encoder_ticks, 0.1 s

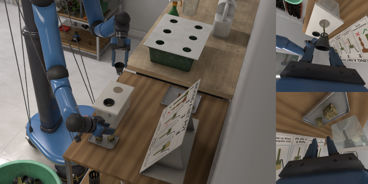R joints 51 27 69 -130 106 84, 500 -476 90, 43 63 -64, -82 57 0, 32. L joints -40 23 110 24 -93 -24, 454 -216 264, 19 -69 -70, 96 27 0, 50. Torso joints 744. Base. Camera 863 -1458 1249, -18 73 -66, 95 29 6
2629,2350,2834,566,3256,2998,32,1592,2312,3302,2316,989,1771,50,744,0,0,2048

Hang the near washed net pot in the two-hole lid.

2629,2350,2834,566,3256,2998,32,1585,2316,3286,2312,1002,1770,49,744,0,0,2048
